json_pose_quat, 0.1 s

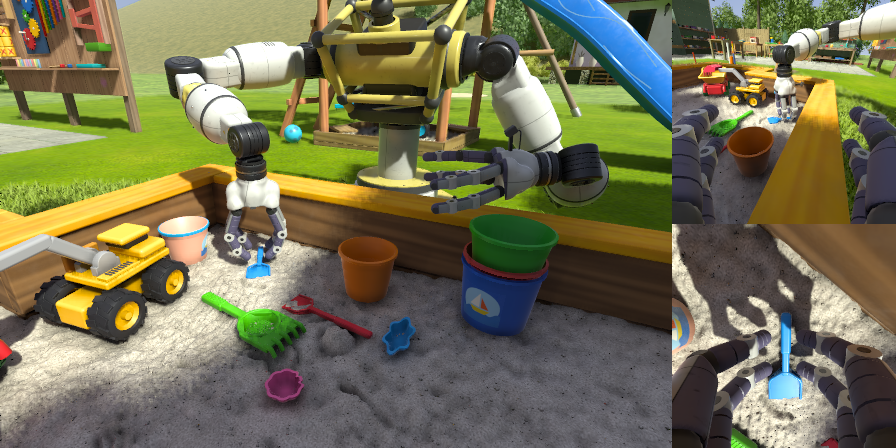R 754 -179 90, -7 -7 -99, -60 80 -1, 38, tips 30 -32 235, 29 32 235, -29 33 235, -29 -33 235. L 607 302 334, 33 -93 -15, -94 -34 4, 202, tips 29 117 235, 29 -117 234, -29 -117 234, -29 117 234. Camera 1529 501 599, -81 -43 -39, -47 88 0
{"right": {"position": [0.754, -0.179, 0.090], "rotation": [0.047, 0.318, -0.947, 0.023], "gripper": 0.038, "thumb": [0.030, -0.032, 0.235], "index": [0.029, 0.032, 0.235], "middle": [-0.029, 0.033, 0.235], "ring": [-0.029, -0.033, 0.235]}, "left": {"position": [0.607, 0.302, 0.334], "rotation": [0.388, 0.628, -0.424, 0.524], "gripper": 0.202, "thumb": [0.029, 0.117, 0.235], "index": [0.029, -0.117, 0.234], "middle": [-0.029, -0.117, 0.234], "ring": [-0.029, 0.117, 0.234]}}

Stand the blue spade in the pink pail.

{"right": {"position": [0.744, -0.187, 0.090], "rotation": [0.015, 0.318, -0.948, 0.004], "middle": [-0.029, 0.032, 0.235], "ring": [-0.029, -0.032, 0.235]}, "left": {"position": [0.607, 0.302, 0.333], "rotation": [0.389, 0.628, -0.425, 0.523]}}
